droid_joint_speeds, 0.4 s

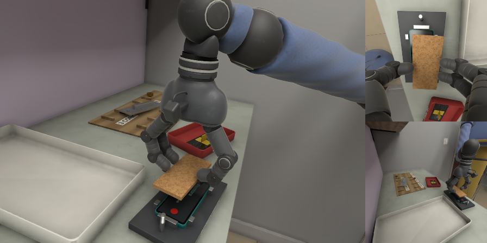R joints 26 -6 -13 79 0 -107 52, 841 -39 71, -1 -1 -100, 79 -61 0, 47, tips 0 -36 160, 15 34 161, -15 34 161. Torso joints 931. Base. Camera 919 309 318, -16 -91 -39, -99 13 11

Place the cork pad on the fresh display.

[-0.01, -0.01, -0.03, -0.09, -0.02, 0.11, -0.03, 0.79, 0.000, 0.000, 0.000, 0.000, 0.000, 0.000, 0.000, 0.000, 0.000, 0.000, 0.000, 0.000, 0.000]
